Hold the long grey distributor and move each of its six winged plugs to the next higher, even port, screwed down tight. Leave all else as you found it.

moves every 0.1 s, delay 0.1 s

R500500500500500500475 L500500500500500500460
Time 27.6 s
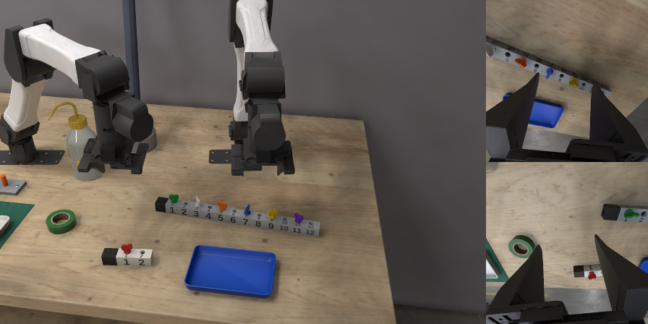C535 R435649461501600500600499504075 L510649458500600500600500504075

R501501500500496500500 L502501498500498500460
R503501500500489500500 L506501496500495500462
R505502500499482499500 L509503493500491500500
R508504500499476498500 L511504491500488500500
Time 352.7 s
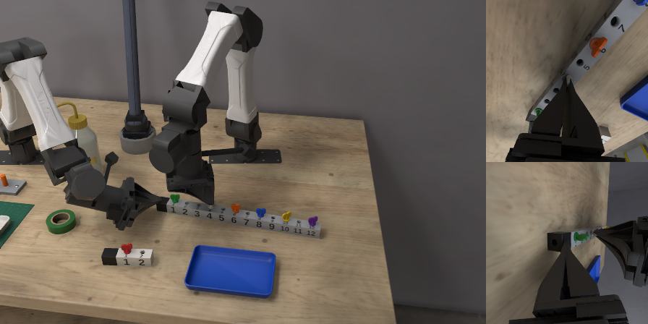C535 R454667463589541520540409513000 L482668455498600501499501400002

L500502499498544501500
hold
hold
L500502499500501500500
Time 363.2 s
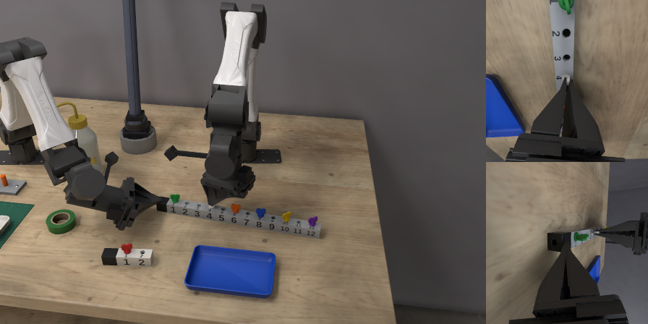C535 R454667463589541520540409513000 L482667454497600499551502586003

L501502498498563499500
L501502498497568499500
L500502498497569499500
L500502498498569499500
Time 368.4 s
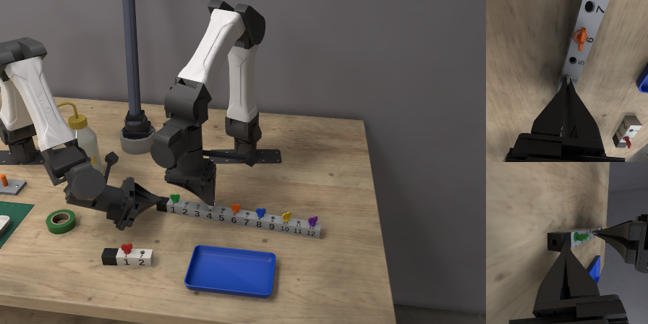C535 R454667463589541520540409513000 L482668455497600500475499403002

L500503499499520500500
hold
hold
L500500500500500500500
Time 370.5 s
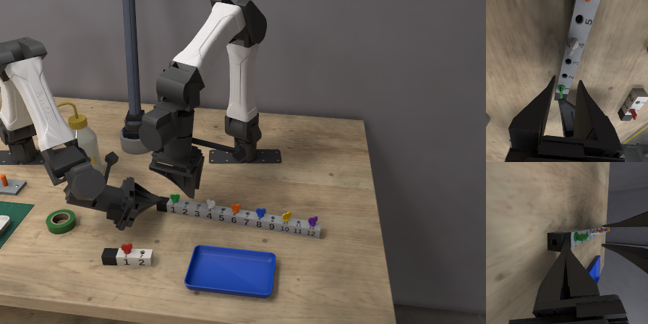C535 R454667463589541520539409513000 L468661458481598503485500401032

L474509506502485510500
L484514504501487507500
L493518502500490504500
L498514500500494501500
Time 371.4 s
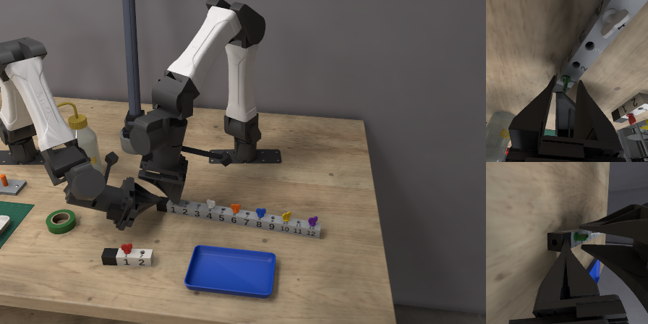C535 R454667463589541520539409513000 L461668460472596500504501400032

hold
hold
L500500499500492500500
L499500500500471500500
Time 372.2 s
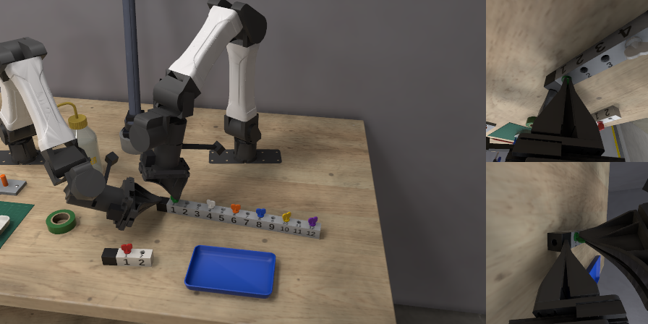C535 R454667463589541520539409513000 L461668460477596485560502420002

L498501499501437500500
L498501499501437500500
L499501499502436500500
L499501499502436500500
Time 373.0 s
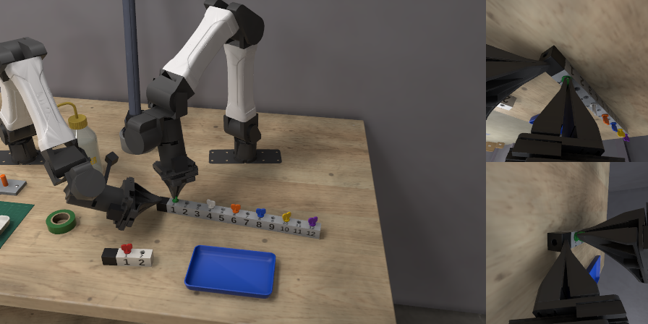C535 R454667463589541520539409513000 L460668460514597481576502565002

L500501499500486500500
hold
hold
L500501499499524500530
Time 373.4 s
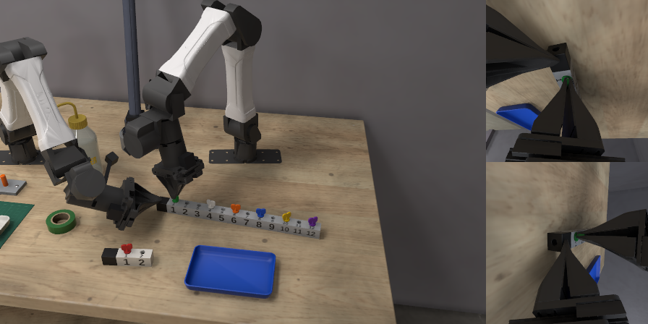C535 R454667463589541520539409513000 L460668460517597485562502579002

L501500499499549500500
L501500499498565500500
L500499499497568501500
L500499499497570501500
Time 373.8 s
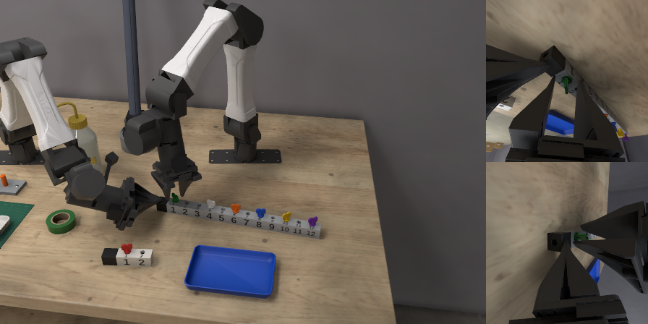C535 R454667463589541520539409513000 L461668460505597476595502530032

L500500499498570501500
L500500499498569500500
L500500499498570501500
L500499499498569501500
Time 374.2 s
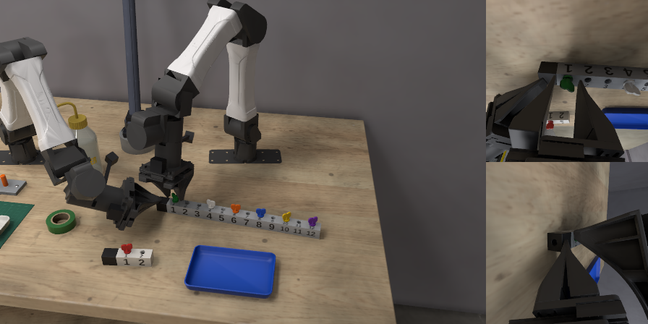C535 R454667463589541520539409513000 L461668460485597478588503453032

L500499499498569501500
L500500499498570501500
L500501499498570501500
L500500499498569501500
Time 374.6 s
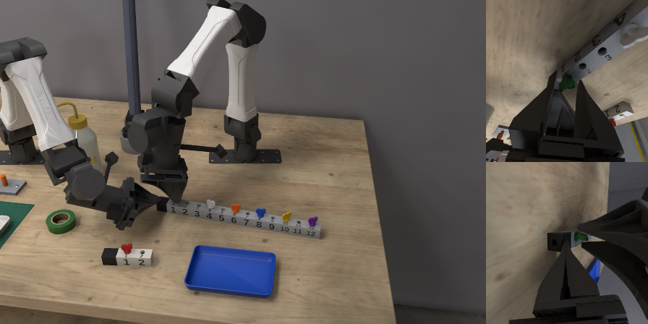C535 R454667463589541520539409513000 L461668460472596499507501400032

L500500499498565501500
L500500499499544501500
hold
L499500500500505500500
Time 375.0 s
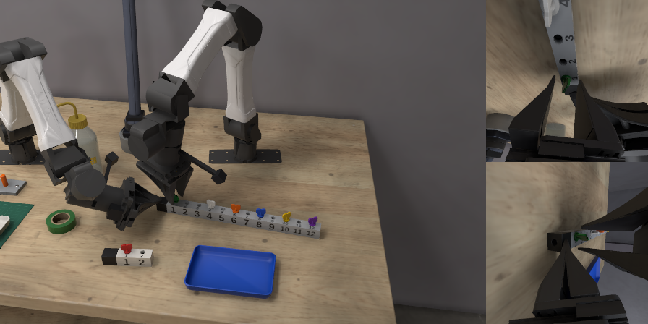C535 R454667463589541520539409513000 L461668459477596516440499420032

hold
L500500500500500500468
L501500500500498500500
L501500501501493500500
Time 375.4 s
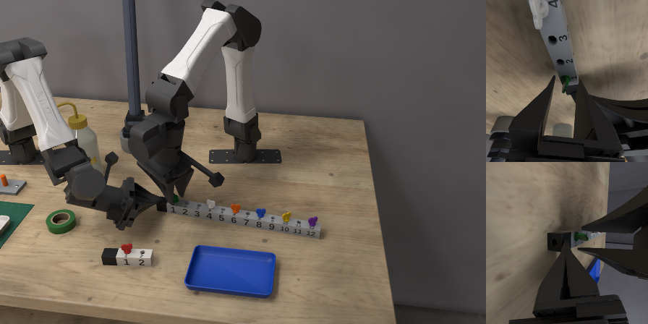C535 R454667463589541520539409513000 L461668459477596516439499421019

L501500502501473500500
L499500501501451500500
L499501501501437500500
L499501500502432500500
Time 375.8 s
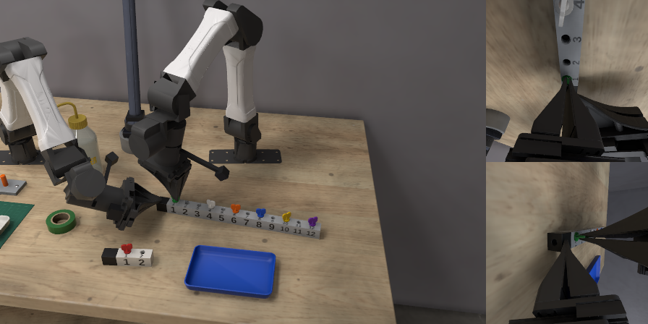C535 R454667463589541520539409513000 L461668460472596507476500403002

L499501500502432500500
L499501500502432500500
L499501500501431500500
L499501499501432499500
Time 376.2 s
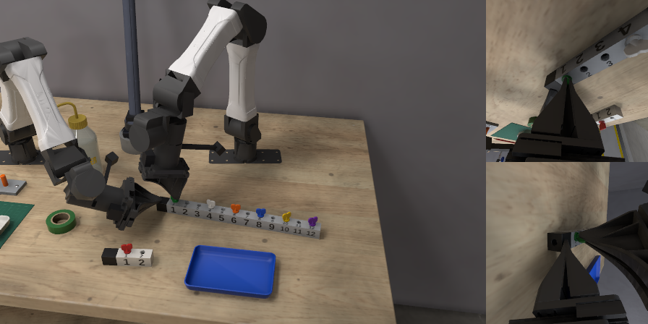C535 R454667463589541520539409513000 L461668460477596486560503420002

L499501499502432499500
L499501499502432500500
L499501498501431500500
L499501498501431499500
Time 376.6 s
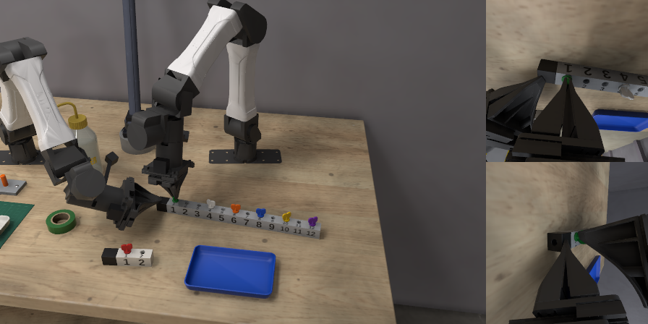C535 R454667463589541520539409513000 L461668460496597476600503496002

L499501498501431499500
L499502499501434499500
L499502499500456499500
L499501499500478499500
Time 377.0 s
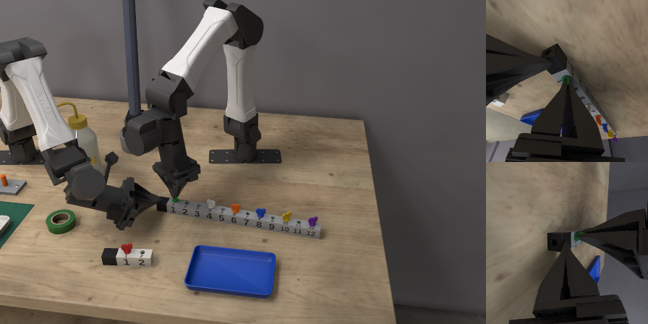C535 R454667463589541520539409513000 L460668460516597483569502572002

hold
hold
L501500499499525501530
L502499498498550501500
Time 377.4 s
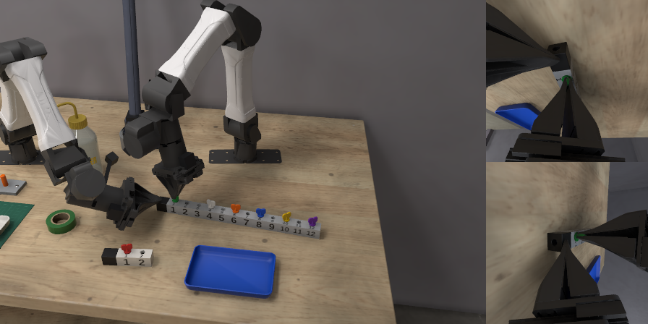C535 R454667463589541520539409513000 L460668460518597485562501578007

L502499499498566501500
L500499499498569500500
L500500499498570500500
L501500499497569501500
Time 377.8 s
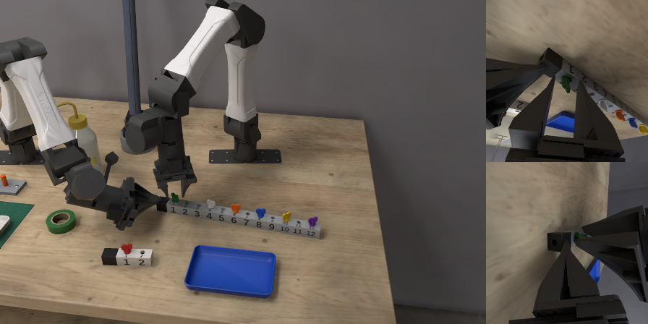C535 R454667463589541520539409513000 L461668460499597476600503507032

L501500499497569501500
L500499499498569501500
L499500500498569501500
L499500500498569501500
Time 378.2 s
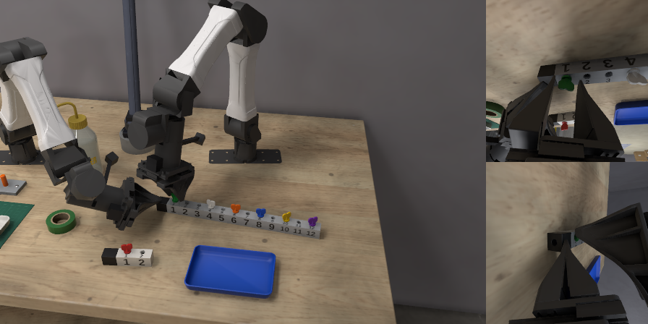C535 R454667463589541520539409513000 L461668460479596484568502426032

L499500500498569501500
L499500500498569501500
L500500500498570501500
L501500499498565501500
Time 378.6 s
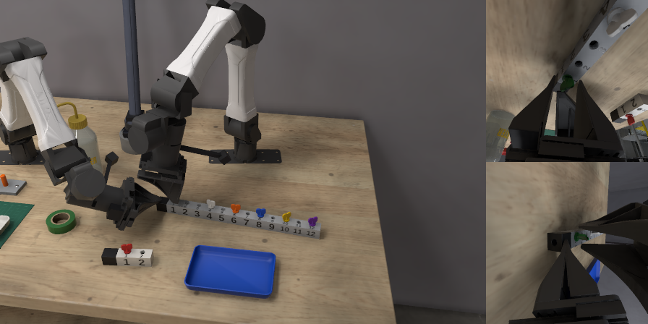C535 R454667463589541520539409513000 L461668460472596505485500401032

L500500499499544501500
hold
L500500500500505500500
L500500500
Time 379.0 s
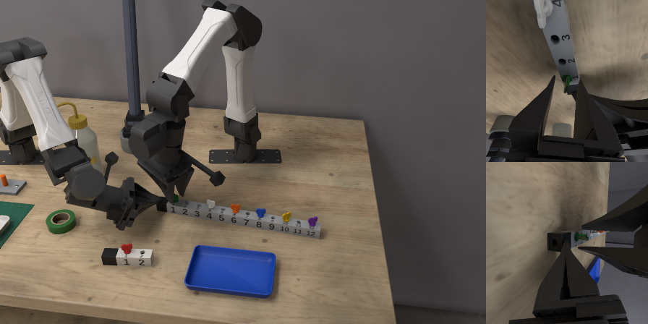C535 R454667463589541520539409513000 L461668460477596516439499421032

L500500500500500500468
L500500500500498500500
L500501500501493500500
L500501501501472500500
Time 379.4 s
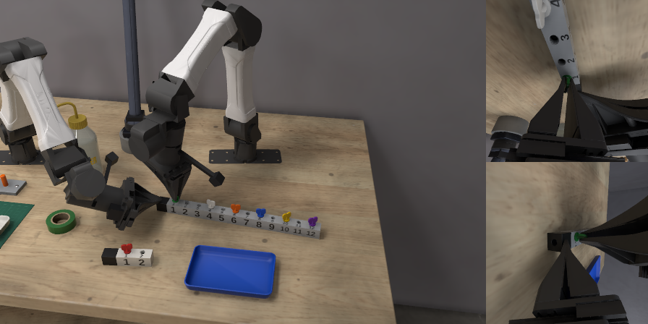C535 R454667463589541520539409513000 L461668460477596516439499420003

L499501502501451499500
L499501501502437499500
L500501501502433500500
L500501500502431500500
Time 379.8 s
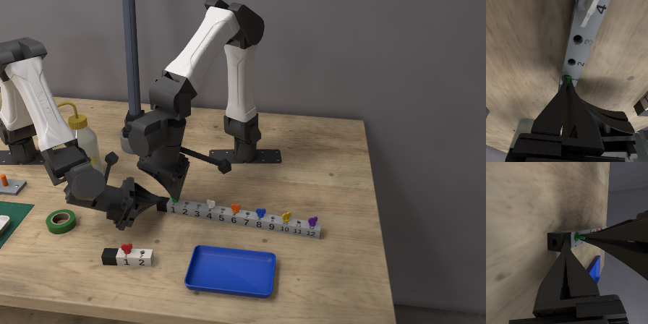C535 R454667463589541520539409513000 L461668460472596504487500401002

L500501500502431500500
L500501500502432500500
L500501500502432499500
L500501499502431499500
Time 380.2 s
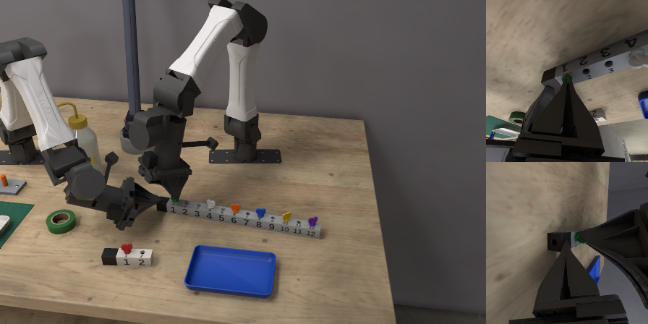C535 R454667463589541520539409513000 L461668460478596483568503427002

L500501499502431499500
L500501499501431499500
L500501499501432499500
L500501499501431499500
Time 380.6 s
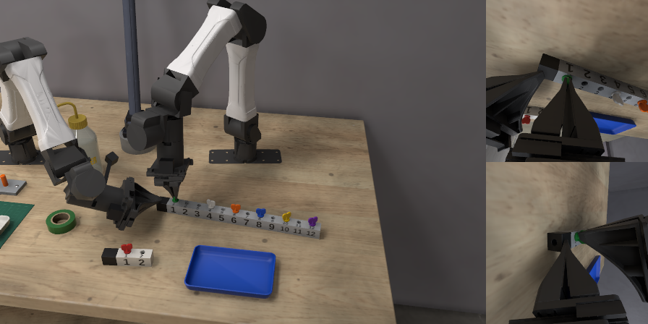C535 R454667463589541520539409513000 L461668460502597476598503518002

L499502499501435499500
L499502499501455499500
hold
L500501500500494500500
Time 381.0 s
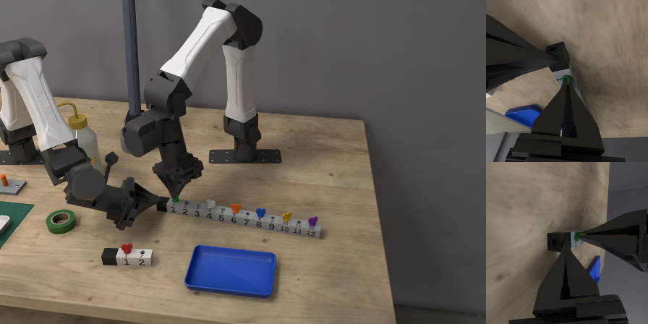C535 R454667463589541520539409513000 L460668460517597484565501576002

hold
hold
L500501499499525500530
L501500499499550500500
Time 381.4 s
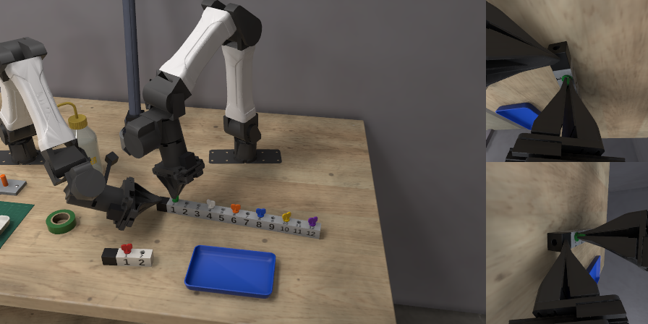C535 R454667463589541520539409513000 L460668460517597484563501578002

L501499499498566500500
L500499500498568501500
L500499500498569501500
L500500500498569501500
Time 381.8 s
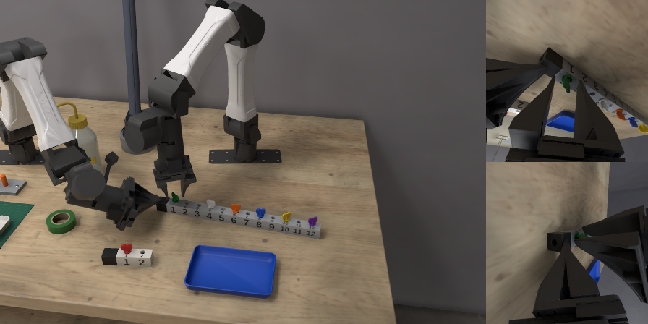C535 R454667463589541520539409513000 L461668460499597476600503508032

L500500499497570501500
L501500499497569501500
L500499499497569501500
L500500500498569501500
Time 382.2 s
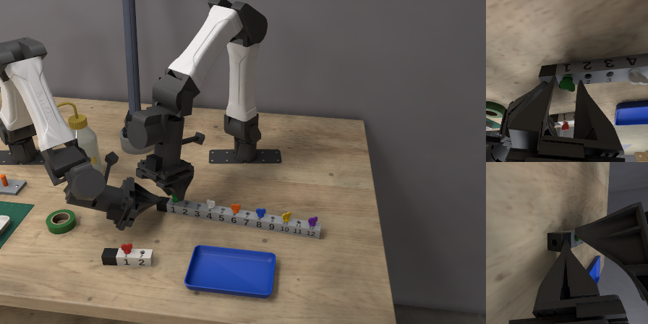C535 R454667463589541520539409513000 L461668460479596483568502427032

L499500500498570501500
L500500500498569500500
L500500499498569501500
L501500499499565501500
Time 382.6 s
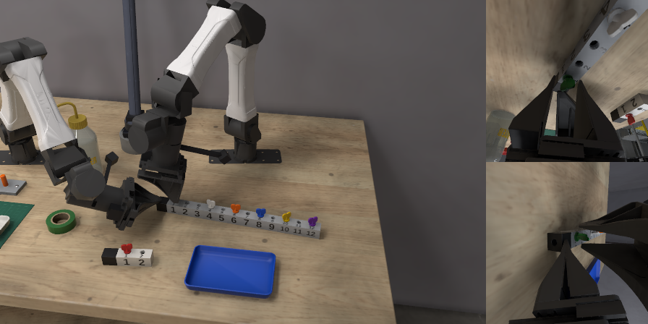C535 R454667463589541520539409513000 L461667460472596504485500401032

L500500500499544501500
hold
L500500500500505500500
hold
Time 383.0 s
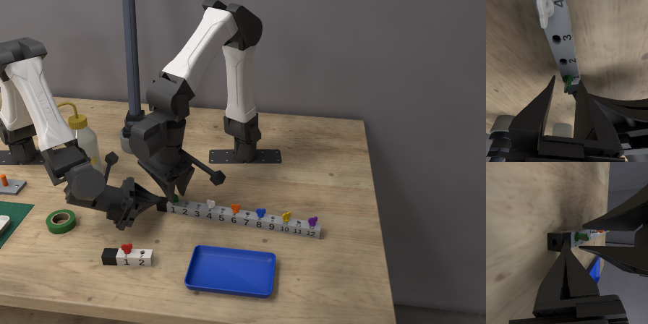C535 R454667463589541520539409513000 L461667460477596516439499421032

hold
L499501500500498500468
L499501500501493500500
L499501500501473500500
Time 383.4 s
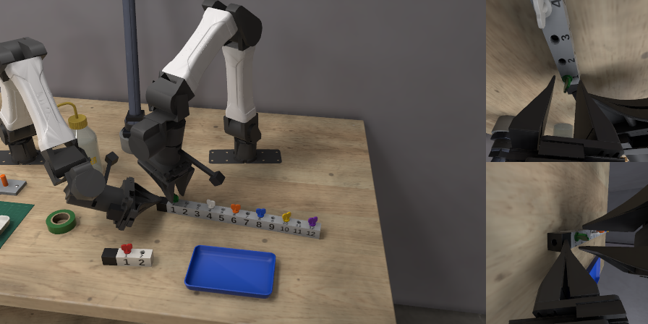C535 R454667463589541520539409513000 L461668460477596516440499420014

L499500501501451500500
L499500501502436500500
L499501501502433500500
L499501500502433500500
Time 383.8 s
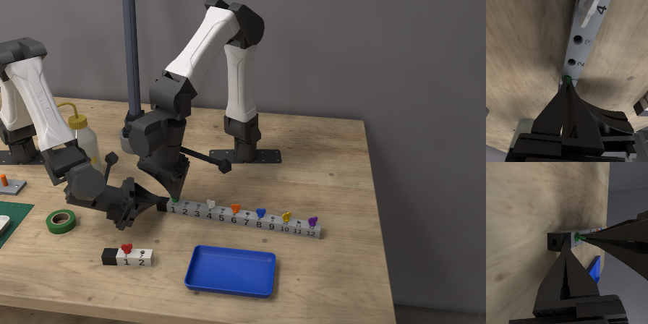C535 R454667463589541520539409513000 L461668460472596504488500401002

L499501500502432500500
L499500500502432500500
L499501500501432500500
L499501499501432500500
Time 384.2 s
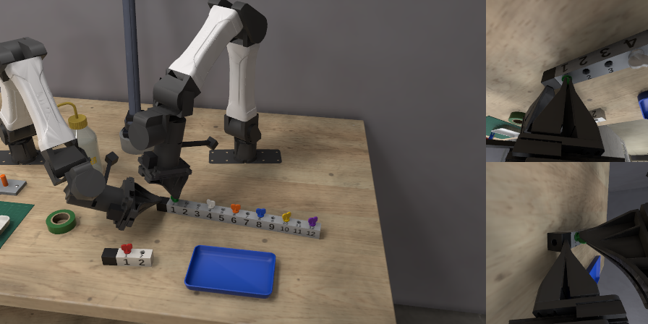C535 R454667463589541520539409513000 L461667460479596483569503427002

L499501499502432500500
L499501498502431499500
L499502498502431499500
L499502499501431499500
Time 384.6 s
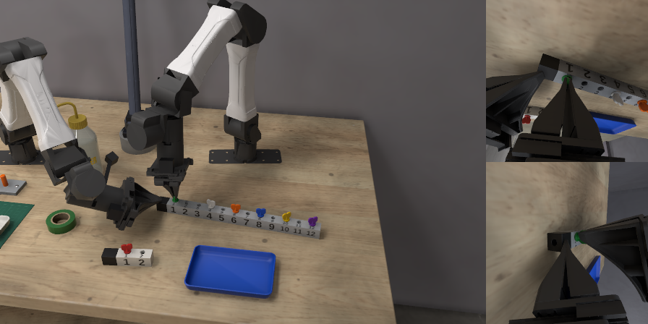C535 R454667463589541520539409513000 L461668460499597476600503507002

L499502499501435499500
L499502499500455499500
hold
L499502500500494500500
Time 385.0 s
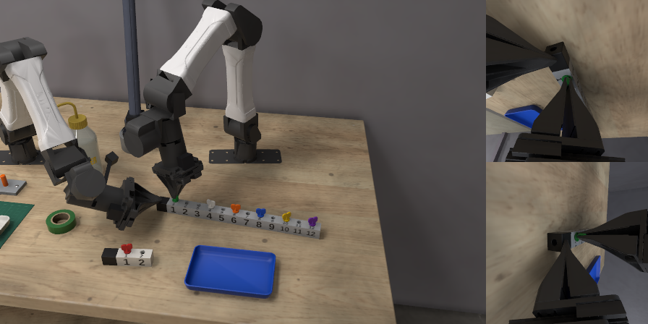C535 R454667463589541520539409513000 L460668460517597484563501578002

hold
hold
L500500499499524500530
L501500499498549500500
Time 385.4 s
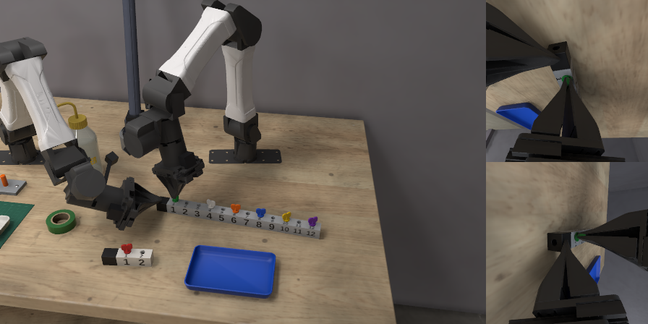C535 R454667463589541520539409513000 L460668460518597485562501579002

L501500499498566501500
L500499499498569501500
L499499499498570501500
L500499500498570500500
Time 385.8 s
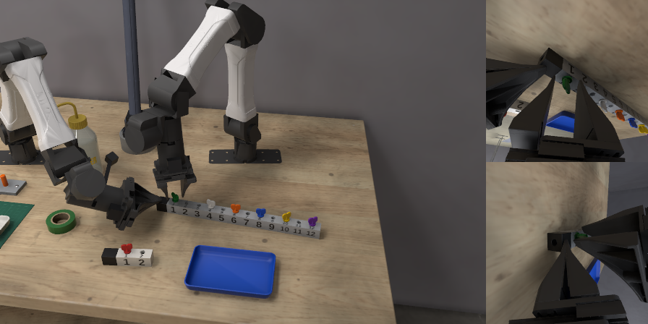C535 R454667463589541520539409513000 L461668460499597475600503507032

L500500500498569501500
L500500500498569501500
L500500499497569501500
L500500499497569501500
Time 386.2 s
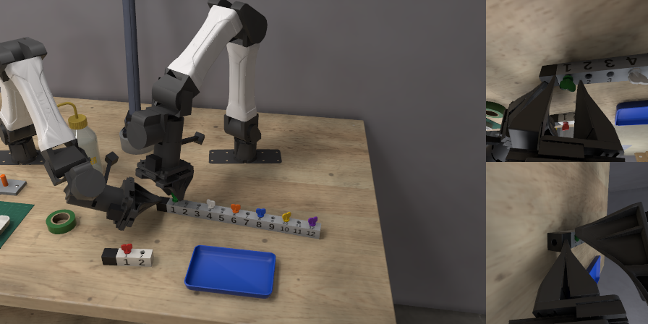C535 R454667463589541520539409513000 L461667460478596484567503426032

L500500499498569501500
L499500500498570501500
L500499500498569501500
L500500500499565501500
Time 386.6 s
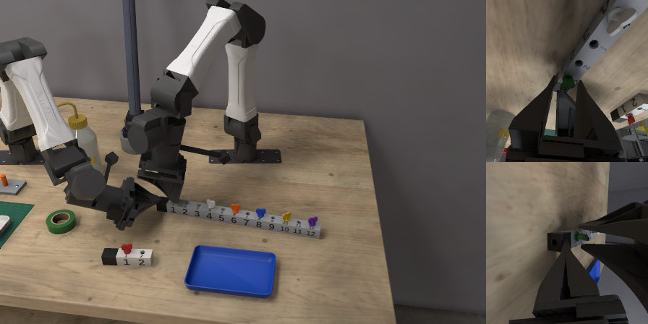C535 R454667463589541520539409513000 L461667460472596502496500400032

L500500500499544500500
L500500500500521500500
hold
hold
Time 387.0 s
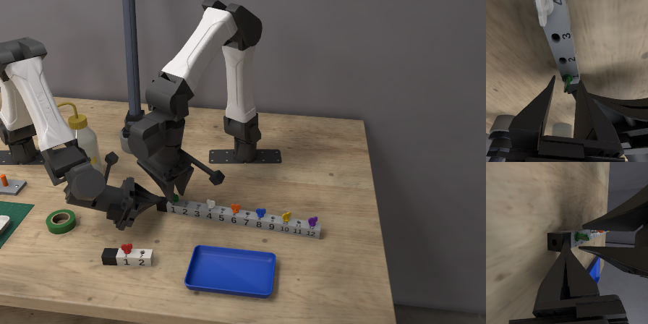C535 R454667463589541520539409513000 L461667460477596516439499421032

L500500500500498500468
L500500500500492500500
L499501500501472500500
L499501501502451500500
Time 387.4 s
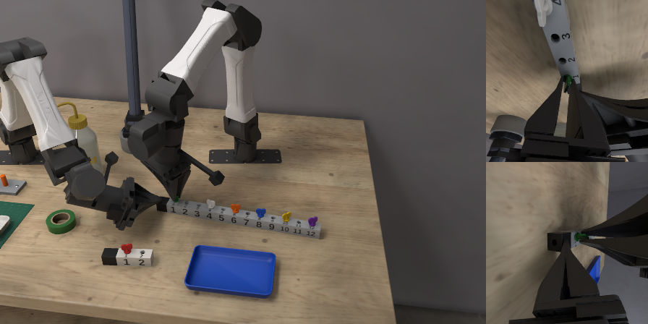C535 R454667463589541520539409513000 L461667460476596515444499417003

L499501500502437500500
L499500500502433500500
L499501500501432500500
L499501499501432500500
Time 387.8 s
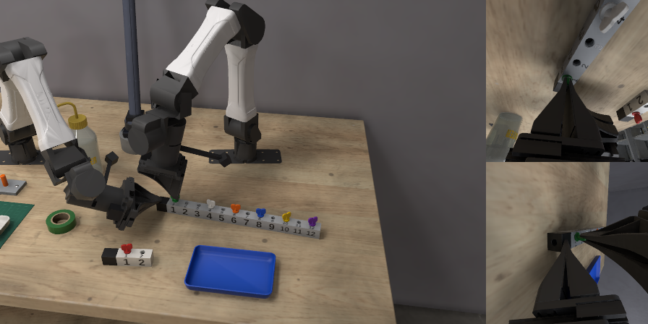C535 R454667463589541520539409513000 L461667460472596496520502402002

L499501499502432500500
L500501499502431500500
L500501499501432499500
L500501499501431499500
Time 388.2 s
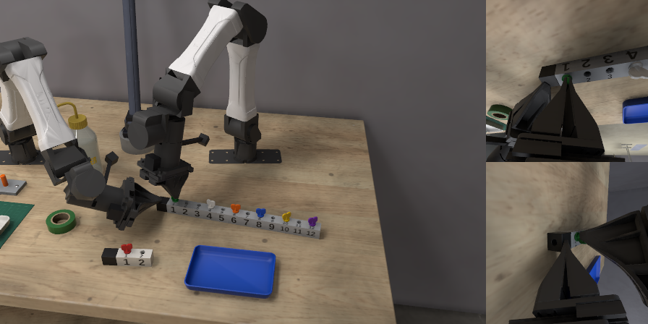C535 R454667463589541520539409513000 L461667460485597479588503453002

L500501498501431499500
L500501498501431500500
L500501499501431499500
L500502500501435499500
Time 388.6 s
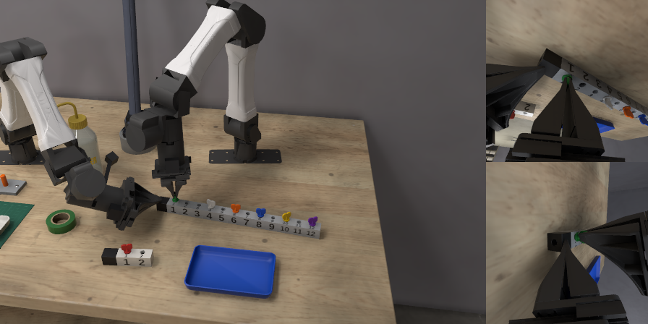C535 R454667463589541520539409513000 L461667460507597477592503540002

L500502500501456499500
L500502499500479500500
hold
hold
